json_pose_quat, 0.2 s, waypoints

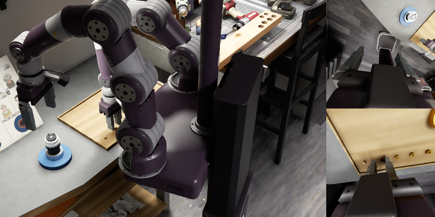R 355 -205 43, -1 0 -100, -33 -94 0, 28. L 371 184 399, 0 0 -100, 0 -100 0, 94. Base. Camera -344 1052 1309, 28 -71 -64, -93 -36 -1
{"right": {"position": [0.355, -0.205, 0.043], "rotation": [0.001, -0.986, 0.166, 0.003], "gripper": 0.028}, "left": {"position": [0.371, 0.184, 0.399], "rotation": [0.000, 1.000, 0.000, 0.000], "gripper": 0.094}, "base": [0.000, 0.000, 0.000]}

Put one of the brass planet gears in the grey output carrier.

{"right": {"position": [0.354, -0.206, 0.041]}}
